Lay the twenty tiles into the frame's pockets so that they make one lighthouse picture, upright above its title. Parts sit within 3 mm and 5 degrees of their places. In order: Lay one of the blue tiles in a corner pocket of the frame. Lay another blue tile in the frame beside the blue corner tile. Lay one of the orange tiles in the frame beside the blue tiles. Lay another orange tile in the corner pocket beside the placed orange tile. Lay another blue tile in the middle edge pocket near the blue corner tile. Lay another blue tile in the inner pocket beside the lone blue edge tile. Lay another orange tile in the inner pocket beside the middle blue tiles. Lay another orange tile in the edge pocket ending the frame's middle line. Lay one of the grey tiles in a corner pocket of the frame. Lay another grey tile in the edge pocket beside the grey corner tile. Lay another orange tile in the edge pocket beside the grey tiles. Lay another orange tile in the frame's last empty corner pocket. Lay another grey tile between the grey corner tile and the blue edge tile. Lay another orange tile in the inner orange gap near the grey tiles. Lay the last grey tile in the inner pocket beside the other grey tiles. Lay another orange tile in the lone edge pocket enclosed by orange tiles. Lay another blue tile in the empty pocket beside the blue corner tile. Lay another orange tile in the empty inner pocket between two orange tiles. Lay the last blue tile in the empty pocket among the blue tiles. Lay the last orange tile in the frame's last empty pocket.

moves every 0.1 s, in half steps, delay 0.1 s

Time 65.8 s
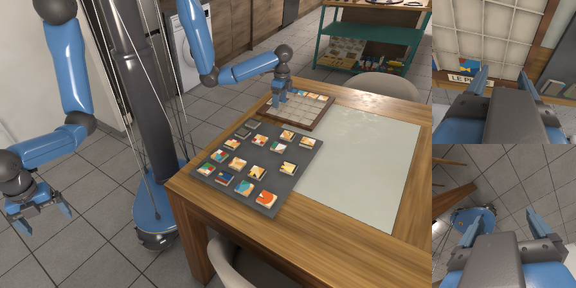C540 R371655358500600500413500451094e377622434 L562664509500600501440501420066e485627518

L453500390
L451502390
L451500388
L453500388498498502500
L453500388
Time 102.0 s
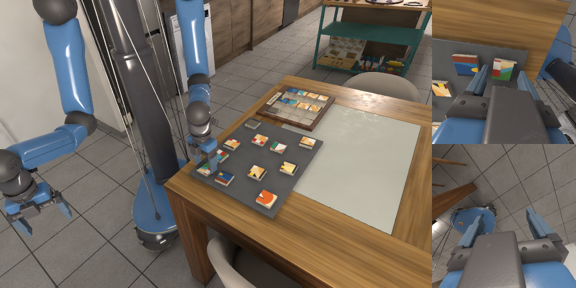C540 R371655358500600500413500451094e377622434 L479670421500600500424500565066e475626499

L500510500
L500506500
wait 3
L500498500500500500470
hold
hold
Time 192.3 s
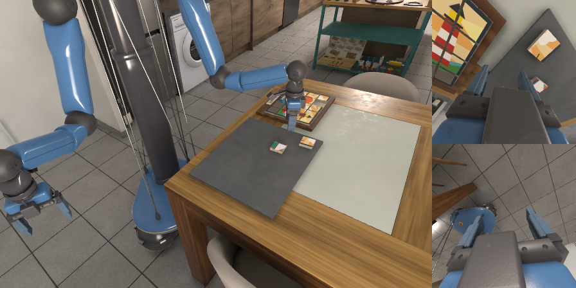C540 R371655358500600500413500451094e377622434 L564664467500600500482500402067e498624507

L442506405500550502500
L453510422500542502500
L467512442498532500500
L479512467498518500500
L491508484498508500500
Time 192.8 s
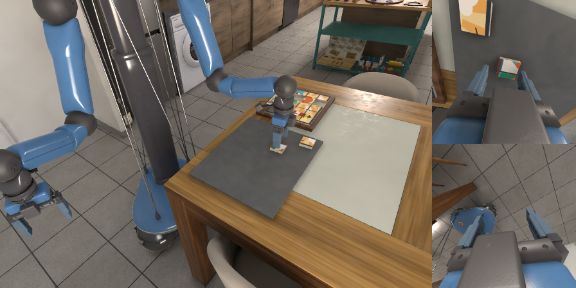C540 R371655358500600500413500451094e377622434 L551667446500600500445501416067e494623500

hold
hold
hold
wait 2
L498508502
L498514502
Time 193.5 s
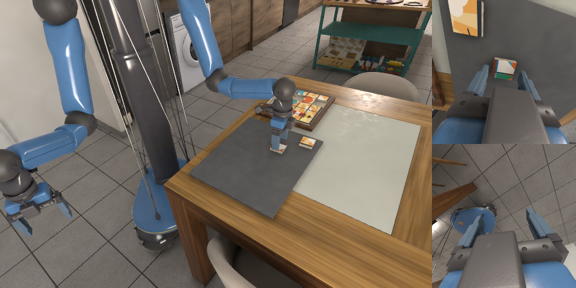C540 R371655358500600500413500451094e377622434 L551667445500600500444500417067e494623500

L500516500
L500514500
L500508500
L500504500
hold
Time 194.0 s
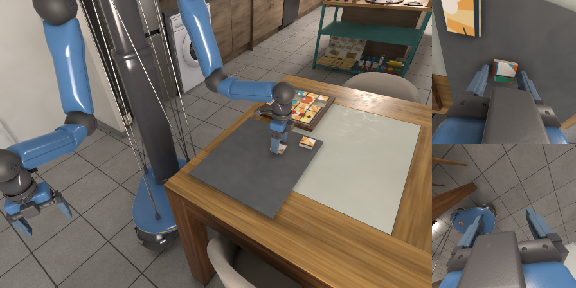C540 R371655358500600500413500451094e377622434 L550671445500600500444500417067e493624500

hold
hold
L500500500500500500480
hold
hold
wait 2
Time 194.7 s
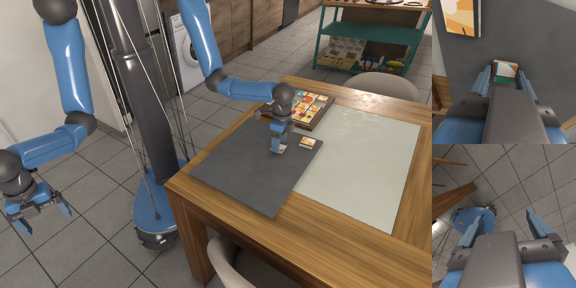C540 R371655358500600500413500451094e377622434 L550672445500600500444500417050e493624500

hold
L502494502500498500496
L504484506
L509474520500490500500
L518468541500480500500
L529472565500468500500
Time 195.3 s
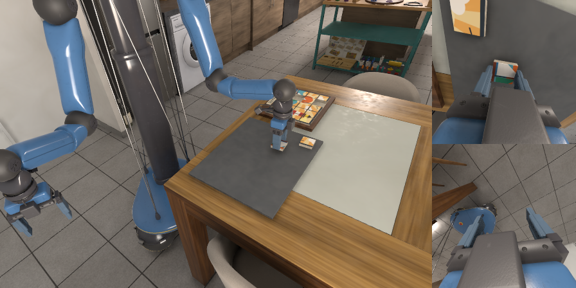C540 R371655358500600500413500451094e377622434 L551668447500600500447500415050e494624501

L538482590502458502500
L545492604502450502500
L551498610500446500500
L551500614500444498500
L551500614502444500500
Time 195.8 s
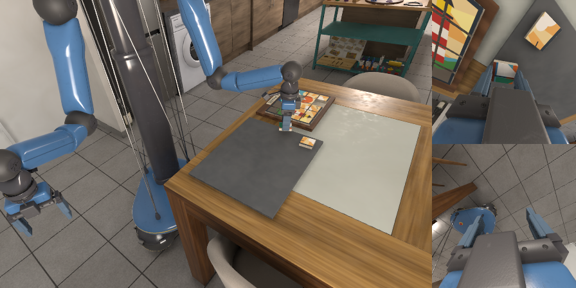C540 R371655358500600500413500451094e377622434 L563664472499600499486499401050e494625509

L551500614502444500500
L553500614502444500500
L553500614502444500500
L553498614502444498500
L551500612502446498500
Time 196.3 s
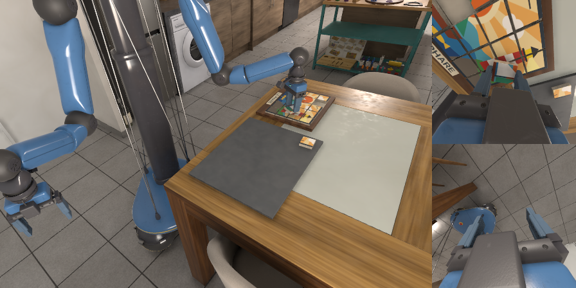C540 R371655358500600500413500451094e377622434 L577664504499600499539500408050e500624516

L551504608502448500500
L544506594502454500500
L535508574500464498500
L524510549500474498500
L513508525502486500500
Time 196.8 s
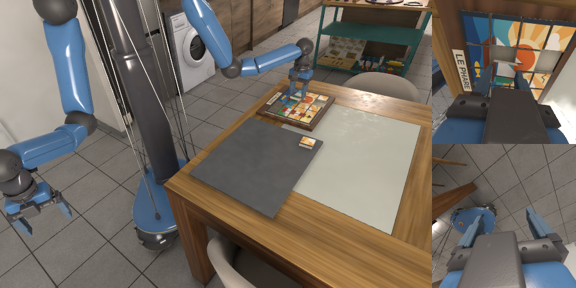C540 R371655358500600500413500451094e377622434 L589666531500600499576500435050e511620523

L506504510
hold
hold
hold
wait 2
L498506500
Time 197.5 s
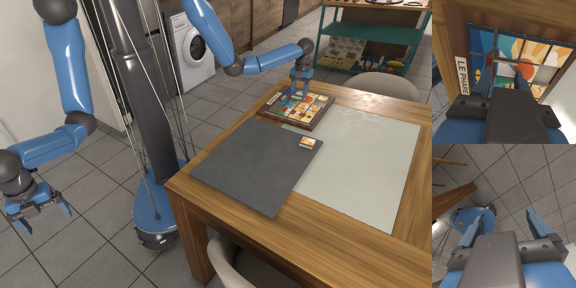C540 R371655358500600500413500451094e377622434 L591667534500600500580500440050e512619524

L498512500
L498512500
L500510500
L500508500
L500504502
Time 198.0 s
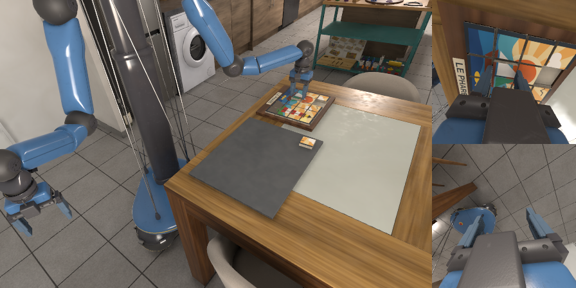C540 R371655358500600500413500451094e377622434 L591670534500600500580501440050e512619524

L500502502
L500500500
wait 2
L500500500500500500510
L500500500500500500507
hold
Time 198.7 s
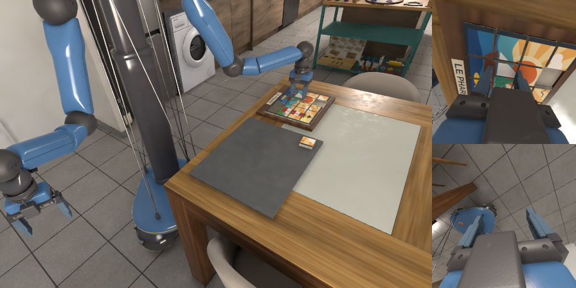C540 R371655358500600500413500451094e377622434 L591671534500600500580500440050e512619524

hold
hold
hold
hold
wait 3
L500490496500502500510
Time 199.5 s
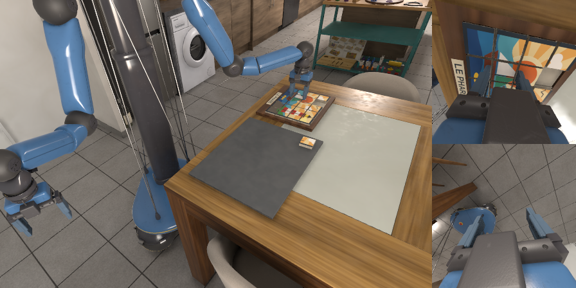C540 R371655358500600500413500451094e377622434 L591671534500600500580500440057e512619524

L499482488500506500500
L496474466500516500500
L491472442500530500500
L488478413500544500500
L485490391500554500500
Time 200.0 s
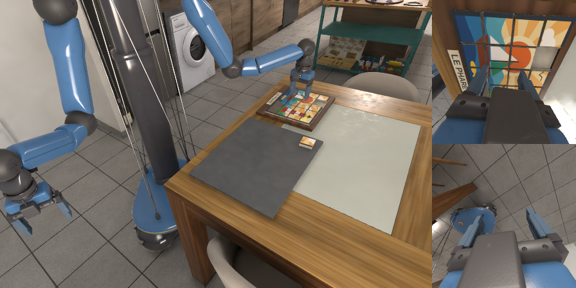C540 R371655358500600500413500451094e377622434 L589665524500600500568500427067e511620522

L485498379500560500500
L483500375498564500500
L484498373498564500500
L484498373500564502500
L484500373500564502500
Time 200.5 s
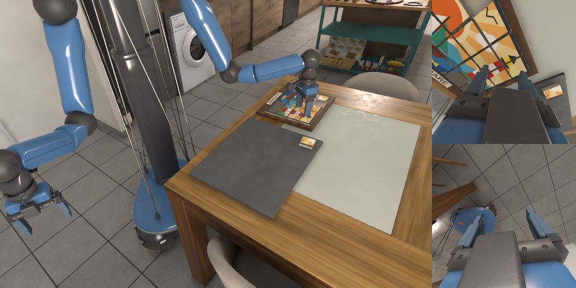C540 R371655358500600500413500451094e377622434 L585664490500600500515500401067e509621511

L484502373498564500500
L485502377498562500500
L485504385498558500500
L488508407498548500500
L491512432498536500500
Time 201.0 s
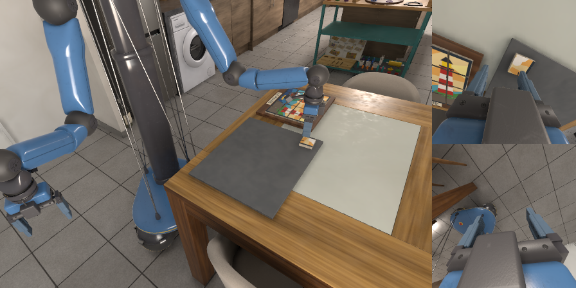C540 R371655358500600500413500451094e377622434 L581665457500600500457500410067e512617498

L494510460500520500500
L499506482500508500500
L500504494498504500500
hold
hold
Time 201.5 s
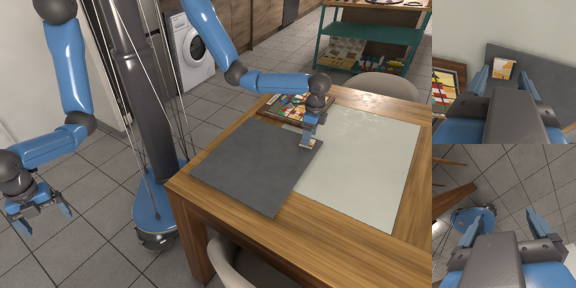C540 R371655358500600500413500451094e377622434 L580668449500600500444500417067e513614493

hold
hold
L498508502
L498514502
L498516502
L500514500
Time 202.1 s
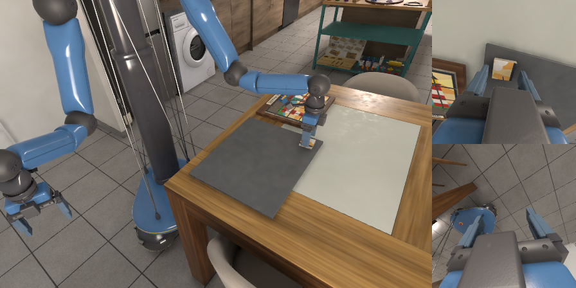C540 R371655358500600500413500451094e377622434 L579669449500600500445500417067e513615493

L500510500
L500504500
hold
hold
L500500500500500500480
hold
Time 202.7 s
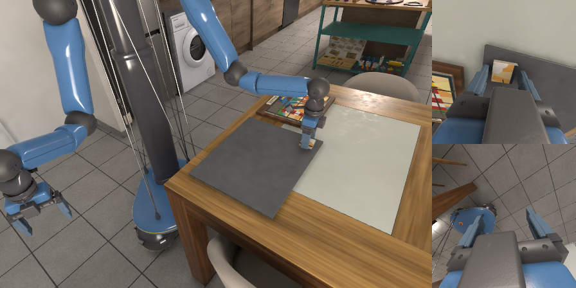C540 R371655358500600500413500451094e377622434 L579672449500600500445500417067e513615493

hold
hold
hold
hold
L500496502500500500496
L502488506500498500500
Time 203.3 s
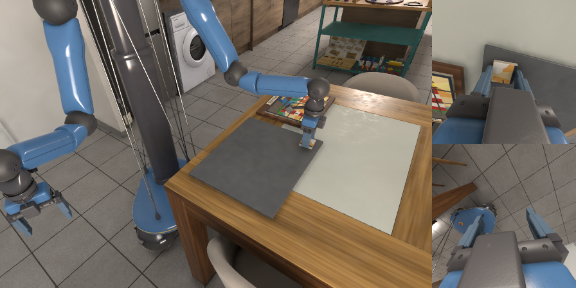C540 R371655358500600500413500451094e377622434 L579672449500600500445500417050e513615493

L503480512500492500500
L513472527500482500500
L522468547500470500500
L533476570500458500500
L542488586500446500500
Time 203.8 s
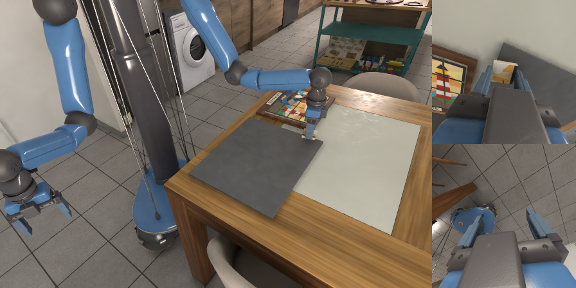C540 R371655358500600500413500451094e377622434 L583665457500600500461500408050e514615496

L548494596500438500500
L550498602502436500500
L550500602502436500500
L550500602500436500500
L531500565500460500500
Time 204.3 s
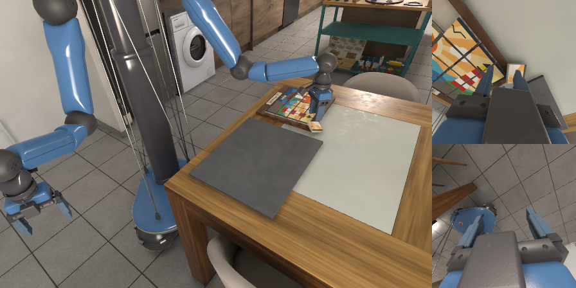C540 R371655358500600500413500451094e377622434 L597664484500600500520500402046e520614505

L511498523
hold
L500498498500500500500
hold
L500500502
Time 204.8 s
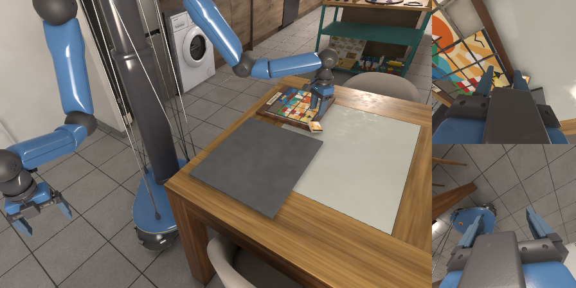C540 R371655358500600500413500451094e377622434 L599664490499600500531500405046e522613508

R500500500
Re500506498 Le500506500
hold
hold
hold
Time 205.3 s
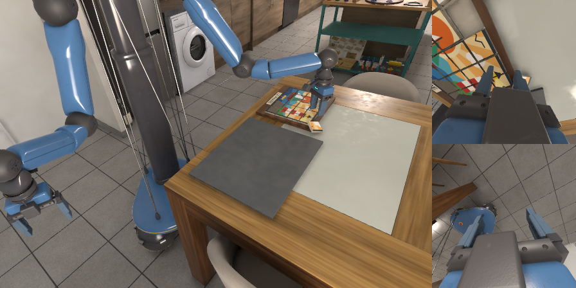C540 R371655358500600500413500451094e377622434 L599664490499600500531500405046e522614508

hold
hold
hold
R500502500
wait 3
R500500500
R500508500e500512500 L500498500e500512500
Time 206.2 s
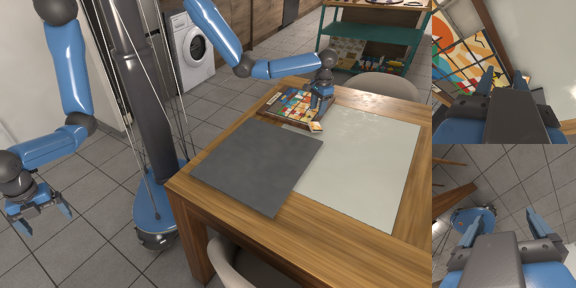C540 R371656358500600500413500451094e377622434 L599664490499600500531500405046e522614508

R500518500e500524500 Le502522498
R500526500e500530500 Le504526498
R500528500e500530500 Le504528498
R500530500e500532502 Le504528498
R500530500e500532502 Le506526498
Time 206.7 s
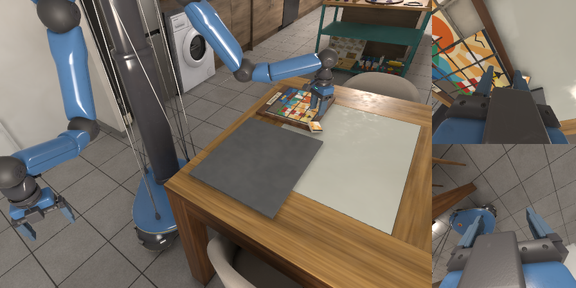C540 R371661358500600500413500451094e377628434 L599664490500600500531500405046e523619508

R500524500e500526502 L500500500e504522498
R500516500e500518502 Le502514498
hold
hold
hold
